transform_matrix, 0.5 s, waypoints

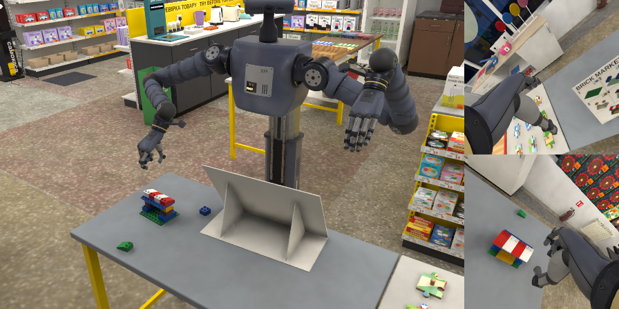R 474 -257 183, 2 0 -100, 100 -7 2, 34, tips 15 13 110, 15 81 112, 6 43 74, -10 40 66, -22 39 60. L 381 476 444, 0 0 -100, -100 0 0, 96, tips 15 12 123, 21 -106 124, 4 -106 125, -13 -107 122, -28 -104 102. Base. Camera 1394 767 907, -73 -51 -45, -57 82 -2
right matrix: 0.073 0.997 0.016 0.474 0.997 -0.073 -0.002 -0.257 -0.001 0.016 -1.000 0.183; gripper: 0.034; thumb: 0.015 0.013 0.110; index: 0.015 0.081 0.112; middle: 0.006 0.043 0.074; ring: -0.010 0.040 0.066; little: -0.022 0.039 0.060
left matrix: 0.000 -1.000 0.000 0.381 -1.000 0.000 0.000 0.476 0.000 0.000 -1.000 0.444; gripper: 0.096; thumb: 0.015 0.012 0.123; index: 0.021 -0.106 0.124; middle: 0.004 -0.106 0.125; ring: -0.013 -0.107 0.122; little: -0.028 -0.104 0.102
base: 0.000 0.000 0.000

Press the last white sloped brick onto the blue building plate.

right matrix: 0.073 0.997 0.000 0.435 0.997 -0.073 -0.004 -0.254 -0.004 0.000 -1.000 0.212; gripper: 0.035; thumb: 0.016 0.012 0.111; middle: 0.006 0.043 0.073; ring: -0.010 0.040 0.065; little: -0.021 0.039 0.060
left matrix: 0.000 -1.000 0.000 0.381 -1.000 0.000 0.000 0.477 0.000 0.000 -1.000 0.443
